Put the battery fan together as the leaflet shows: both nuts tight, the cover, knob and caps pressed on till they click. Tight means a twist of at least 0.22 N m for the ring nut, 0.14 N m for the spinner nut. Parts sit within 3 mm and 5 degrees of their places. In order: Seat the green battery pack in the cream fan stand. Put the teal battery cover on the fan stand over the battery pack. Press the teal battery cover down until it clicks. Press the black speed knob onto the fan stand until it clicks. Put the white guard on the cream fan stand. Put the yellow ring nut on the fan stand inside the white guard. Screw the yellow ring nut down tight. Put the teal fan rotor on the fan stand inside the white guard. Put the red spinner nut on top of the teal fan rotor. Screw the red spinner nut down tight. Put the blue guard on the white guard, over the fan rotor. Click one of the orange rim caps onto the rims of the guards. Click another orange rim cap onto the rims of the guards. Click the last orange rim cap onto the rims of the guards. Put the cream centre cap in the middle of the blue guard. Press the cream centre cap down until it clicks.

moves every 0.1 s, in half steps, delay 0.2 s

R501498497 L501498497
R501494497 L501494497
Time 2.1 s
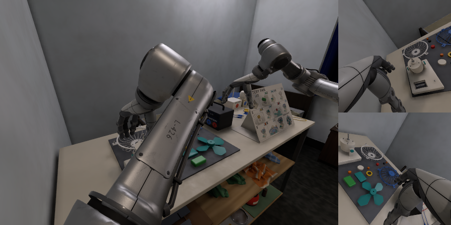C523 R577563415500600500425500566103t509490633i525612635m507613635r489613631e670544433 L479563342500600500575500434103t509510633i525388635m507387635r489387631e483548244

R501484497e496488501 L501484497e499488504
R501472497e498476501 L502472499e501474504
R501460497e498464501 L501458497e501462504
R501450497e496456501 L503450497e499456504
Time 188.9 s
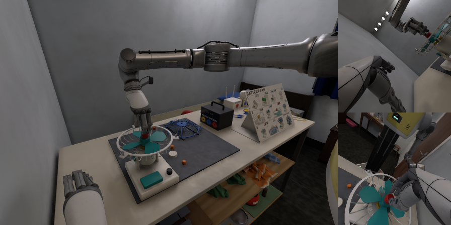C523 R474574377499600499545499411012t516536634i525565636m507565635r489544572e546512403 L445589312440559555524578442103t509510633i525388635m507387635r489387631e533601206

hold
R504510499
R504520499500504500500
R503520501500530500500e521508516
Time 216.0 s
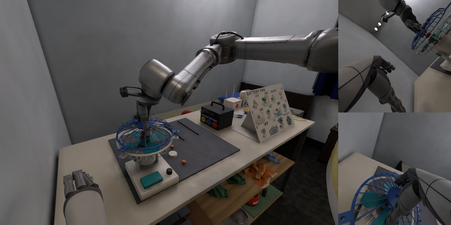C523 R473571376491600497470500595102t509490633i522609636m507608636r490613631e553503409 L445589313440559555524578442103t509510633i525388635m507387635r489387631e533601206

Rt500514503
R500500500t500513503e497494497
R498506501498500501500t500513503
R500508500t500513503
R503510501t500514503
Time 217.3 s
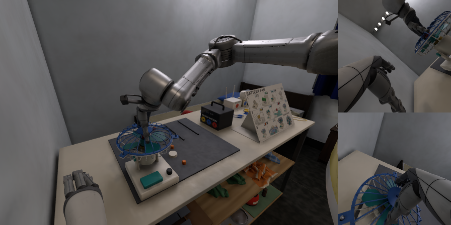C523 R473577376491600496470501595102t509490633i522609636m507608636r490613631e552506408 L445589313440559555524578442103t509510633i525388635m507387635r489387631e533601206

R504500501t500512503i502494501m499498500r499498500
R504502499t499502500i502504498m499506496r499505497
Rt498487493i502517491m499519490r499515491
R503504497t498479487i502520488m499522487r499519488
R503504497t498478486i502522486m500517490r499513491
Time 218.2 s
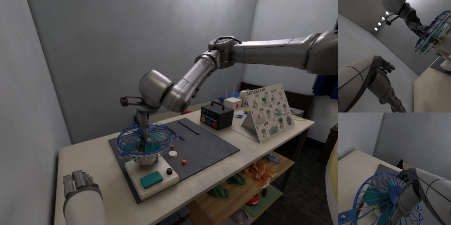C523 R473578375491600496470501595103t506467619i526636618m506634621r488633617e552507408 L445589313440559555524578442103t509510633i525388635m507387635r489387631e533601206

R504478499t500503502r500498502
R504458499t499507504i500496503m500498500
R505456502501500497500t500501500i500499501m500499500
R508466510501500496500t500499500i500499501r500499501e506472504
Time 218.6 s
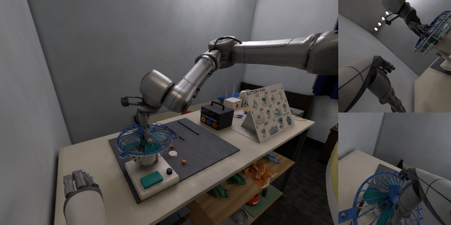C523 R473577375491600496470501595103t506467619i525638616m507635620r489637614e552506408 L445589313440559555524578442103t509510633i525388635m507387635r489387631e533601206

R517478524502500493500t500498499i500498503m500501500e511474507
R525488534505500490500
R525494534505500490500
R518492526504500492500
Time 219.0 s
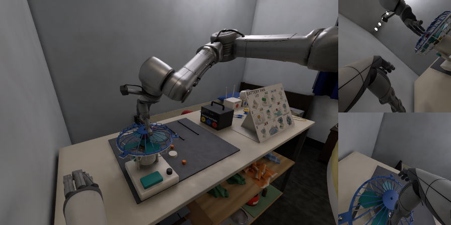C523 R476570379495600498470501595103t506468620i525636619m507634620r489635616e555500410 L445589313440559555524578442103t509510633i525388635m507387635r489387631e534600206

R511494513
hold
hold
hold
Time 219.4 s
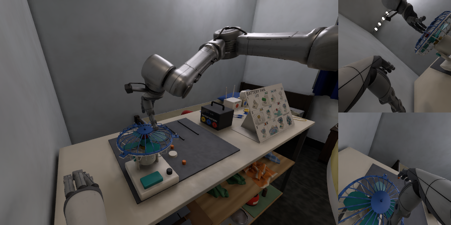C523 R479569383500600500470500595103t506468620i525634620m507634620r489635616e557499411 L445589313440559555524578442103t509510633i525388635m507387635r489387631e534600206

hold
Ri500499500
Rt500502502i498496503m499490503r500497501
Rt501508506i496491508m498459504r498474507
Rt501515510i493485511m499426482r498428495
Rt502517510i494484510m501431463r500420467
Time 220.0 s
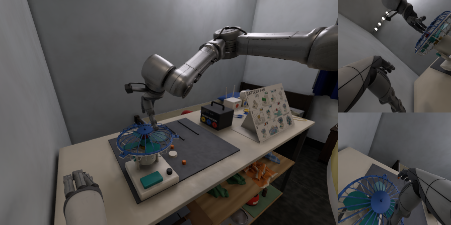C523 R479569383500600500470500595103t506468620i524633621m506632621r489634617e556499411 L445589313440559555524578442103t509510633i525388635m507387635r489387631e534600206

Rt501512507m502461460r502446450
Rt501508503i499493503r502481463
hold
Rm500499497r501499495
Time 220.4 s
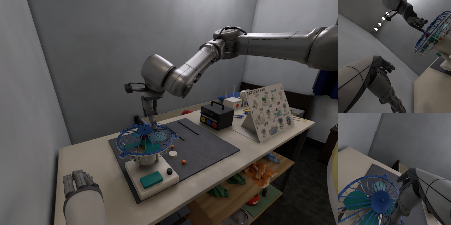C523 R479569383500600500470500595078t508488632i517615633m506549585r488545580e556499411 L445589313440559555524578442103t509510633i525388635m507387635r489387631e534600206

R506498504500498500500t501505501i500497501
R519496523500488500500t501508501i499494501
R535492545500474500500t502510501i500491501
R552490571500462500500t502510500i500491500e601484551
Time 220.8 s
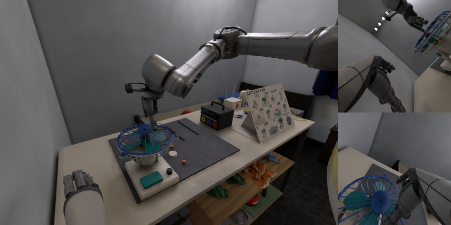C523 R479569383500600500470500595072t509491633i517612634m506547580r489544572e557498411 L445589313440559555524578442103t509510633i525388635m507387635r489387631e534600206

R562490586500456500500t502510500i500491500e622482552
R566492591500452500500t502510500i500491500e638488549
R562498586498452501500t502510500i500490500e633490536
R554518574498460501500t502511500i500489500
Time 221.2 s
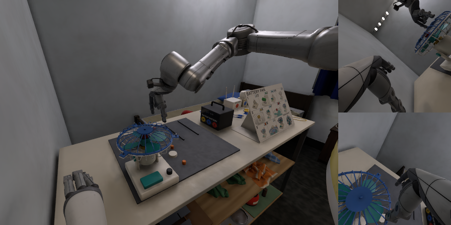C523 R489567399500600500443500582050t511506634i516598635m506547580r490543571e584495423 L445589313441559555524578442103t509510633i525388635m507387635r489387631e533601206

R541542557500468500500t502510500i500489500
R530570543500478500500t502509500i500489500
R520594527501486502500t501508500i500490500
R511606513501492502500t501506500i500495500e501566502
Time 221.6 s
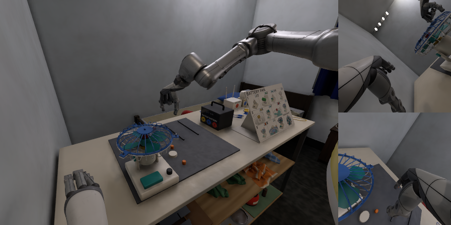C523 R499571413500600500424500565032t513518634i517586635m506547580r490543571e600496427 L445589313440559555524578442103t509510633i525388635m507387635r489387631e533601206

R505610502t500500501i500496500e491568499
R501610497t500501500e482574496
R501604496t500502499i500495499e485578493
R501582497t500502500i499499500
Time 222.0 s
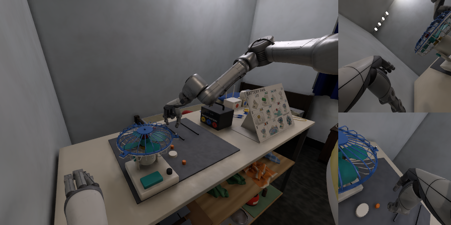C523 R502593417500600500419500559020t514525634i517577635m506547580r490543571e602509427 L445589313440559555524578442103t509510633i525388635m507387635r489387631e533601206

R501554497t500503500i500497500
R501524497t500507499i500494499m500500497r500500497
R501506497t500501500i500498500m500500501r499500500
Rt500503500i500497500m500500501
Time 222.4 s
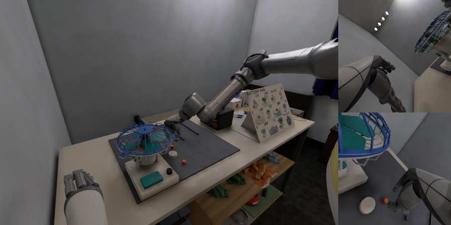C523 R502611417500600500419500559017t515527634i516575635m507547580r490543571e600522426 L445589313440559555524578442103t509510633i525388635m507387635r489387631e533601206

Rt500498501i500502501r500500502
hold
hold
Rt500499500i499500500
hold
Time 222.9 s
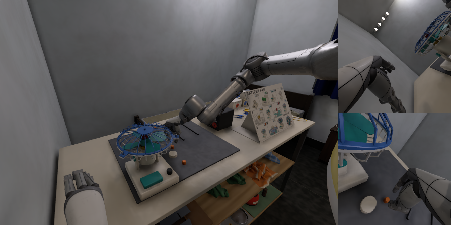C523 R502612417500600500419500559014t515529635i517573636m507547580r489543572e600523426 L445589313440559555524578442103t509510633i525388635m507387635r489387631e533601206

hold
R499496496
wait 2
R501502497
R501516497
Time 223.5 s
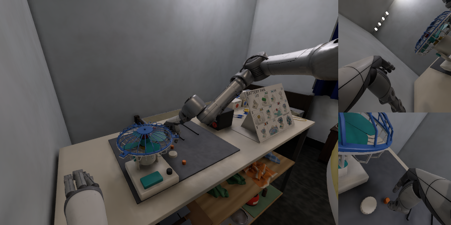C523 R501612417500600500419500559015t515529634i516573636m507547580r489543572e599523426 L445589313440559555524578442103t509510633i525388635m507387635r489387631e533601206

R499530498
R500536500
R500532500
R501524497
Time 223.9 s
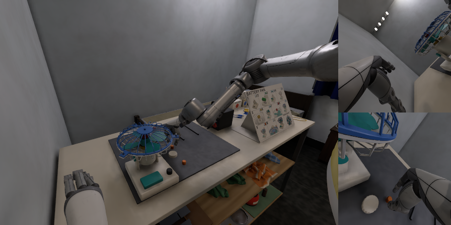C523 R501617417500600500419500559015t515529634i516573636m507547580r489543572e599527425 L445589313440559555524578442103t509510633i525388635m507387635r489387631e533601206

R501516497500500500500t500503500i500497500e490508497
R502510499t501506500i500494500
R502502499i501493500
Rt501505500i501493500
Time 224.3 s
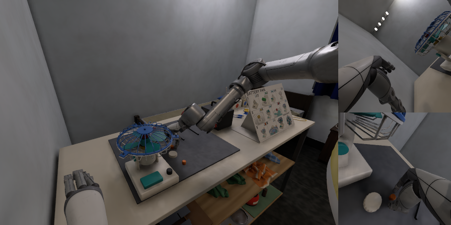C523 R501622417500600500419500559012t515530634i516571636m507547580r489543572e598530424 L445589313440559555524578442103t509510633i525388635m507387635r489387631e533601206

Rt501505500i501493500
R501498497t501508498i501491497r500500499
Rt503525490i505474488m500500497r500500497
Rt505541479i508461477
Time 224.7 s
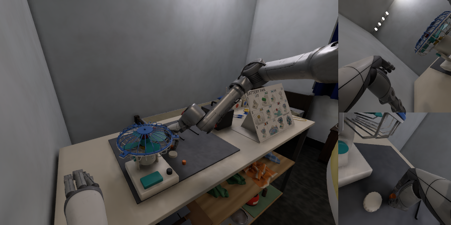C523 R501622417500600500419500559004t516535635i517565636m507547580r489543571e598530424 L445589313440559555524578442103t509510633i525388635m507387635r489387631e533601206

R502494499t506546474i509458473m500500496r500500497
R502468499t507546474i510457473m500500497r500500497
R499440498t506544475m500500497r500500497
R499414498t505541477i510454471m500500497r500500497
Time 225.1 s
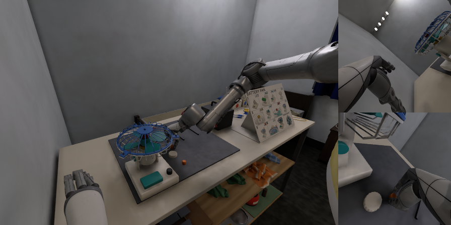C523 R501621417500600500419500559001t517538634i517564635m507547576r489544568e598530424 L445589313440559555524578442103t509510633i525388635m507387635r489387631e533601206

R502400493500502500500t505539478i511452470m500500497r500501497e506432511
R502394487500506500500t505539479m500500497r500501497e501428508
R501398474499512498500t505539479m500500497r500501497e498434505
R504406456499520498500t505539479m500500497e484448502 Le498504501
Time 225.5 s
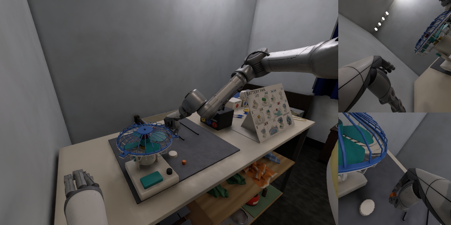C523 R501603416499600500420500560001t517540633i517566636m507547573r489544564e600519427 L445589313440559555524578442103t509510633i525388635m507387635r489387631e533601206

R505418441499526498500t504539479m500500497r500501498e470458498
R505434424499534498500t504539479m500501498e449474493 Le499500503
R506448409499542498500t504539479m500501498r500502499e428488487
R508458402501546497500t504538479e410498481
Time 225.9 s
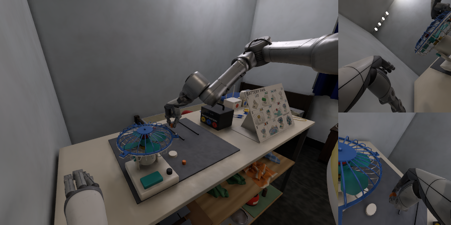C523 R502584407499600499431500572001t517540633i517567636m507548569r489545561e598507427 L445589313440559555524578442103t509510633i525388635m507387635r489387631e534601206

R506462402501546497500t504538479e400500476
R507468411501542497500t504538479i511451469e405502470
R505474424501534497500t504538479e415498470
R505490447499524498500t504538479e441498476
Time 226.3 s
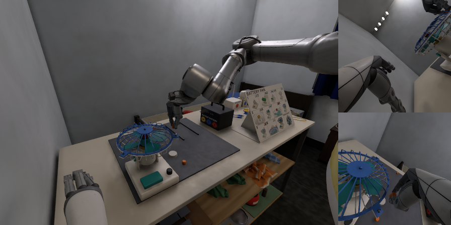C523 R504575387499600499458500591001t517540633i517567636m507549567r489547560e582506423 L445589313440559555524578442103t509510633i525388635m507387635r489387631e533601206

R502500470499514498500t504538479e462494482
R502502487t504538479e480490492
Rt504538479 Le496500499
Rt503538479
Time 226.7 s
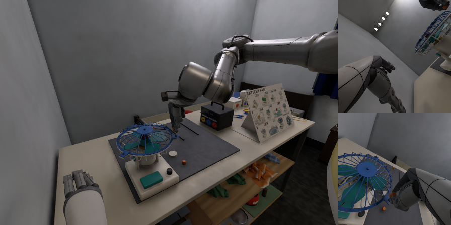C523 R504574377500600500472500596001t517540633i517567636m507549567r489547560e568505418 L445589313440559555524578442103t509510633i525388635m507387635r489387631e534601206

R502500499t503538479
R502498499t503538479
R505502496501502502500t503538479
R507506495t503538479
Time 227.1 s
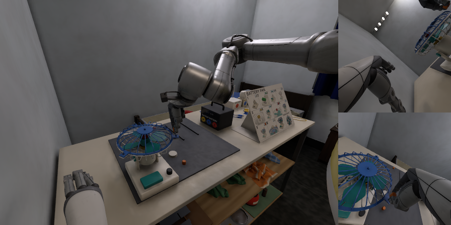C523 R504574377501600500472501596001t517540633i517567636m507549567r489547560e568505418 L445589313440559555524578442103t509510633i525388635m507387635r489387631e533601206

R505510496t503538479
R503512497t503538480
R501514497t503538480
R502514499t503538480
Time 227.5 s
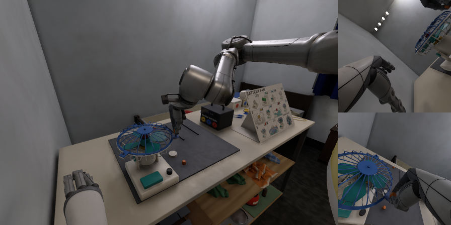C523 R505575377500600500473500596001t517540633i517567636m507549567r489547560e568506418 L445589313440559555524578442103t509510633i525388635m507387635r489387631e533601206

R504510499t503538480
Rt502538480
Rt502538479i511451468
Rt502537479
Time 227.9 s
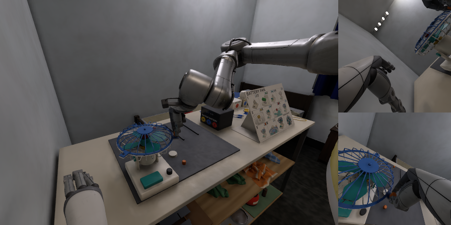C523 R505578377500600500473500596001t517540633i517567636m507549567r489547560e568508418 L445589313440559555524578442103t509510633i525388635m507387635r489387631e533601206

R502500499t502537480
R501510497t502537480
R501522497t502537480
R499528498t502537480
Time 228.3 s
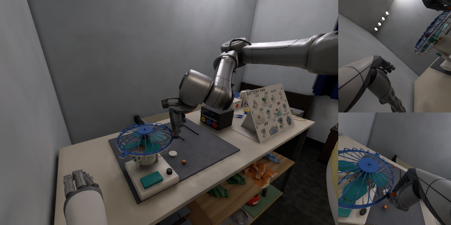C523 R505578377500600500473500596001t517540633i517567635m507548567r489547560e568508418 L445589313440559555524578442103t509510633i525388635m507387635r489387631e533601206

R499532498t502537480
R501530497t505540477i510453474
R500530500t505540477i510453474
Rt505540477
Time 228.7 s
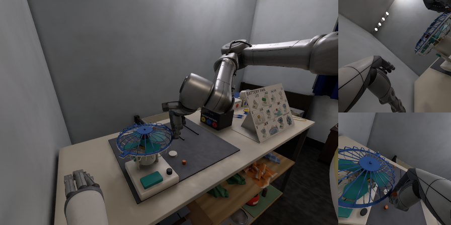C523 R505580376499600501473499596001t517541633i517567634m507548567r489547560e567511418 L445589312440559555524578442103t509510633i525388635m507387635r489387631e533601206

Rt505540477
R502528499t503531484i507463483
R502518499t501511496i502486496e500502500
R503506501t500499500i500501500
R502498499
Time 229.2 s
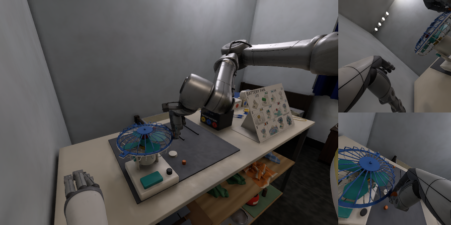C523 R505580377499600501473498596001t517540633i517567634m507548567r489547560e567510417 L445589313440559555524578442103t509510633i525388635m507387635r489387631e533601206

R504492499t500501500i500501500
R506490498t500501499i500501500
R504492499t500499499i500503500
Rt500498499i500504500
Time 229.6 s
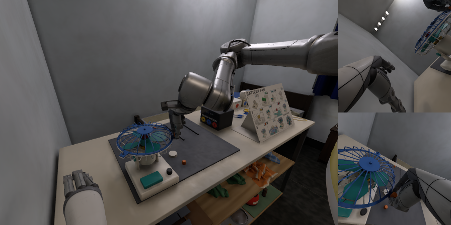C523 R505580377500600500473500596005t516537633i517569635m507548567r489547560e567509418 L445589313441559555524578442103t509510633i525388635m507387635r489387631e533601206

R502496499t500497500
R504486501500498500500t499496501i500501500m500499503r500499503
R505478502500494500500t499494501i500501500m500498507r500499505
R509488507500488500500t499494501m500499509r500499506
